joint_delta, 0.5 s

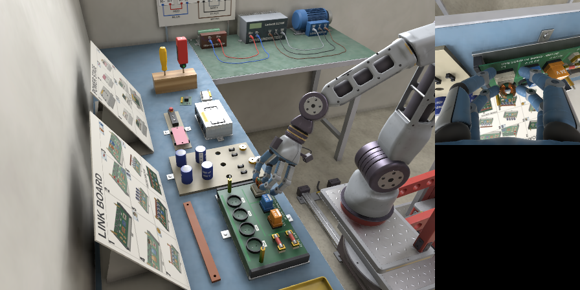R joints 12 -15 140 44 27 -134, 716 -4 54, 58 20 -79, -3 97 23, 38, tips 18 -26 147, 18 27 147, -18 23 145, -18 -23 145. Torso joints 148. Base. Camera 1037 591 715, -23 -75 -62, -96 29 0

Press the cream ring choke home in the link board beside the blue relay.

R500500500501500499502t500498500i500500500m500500500r500499500 B500500500
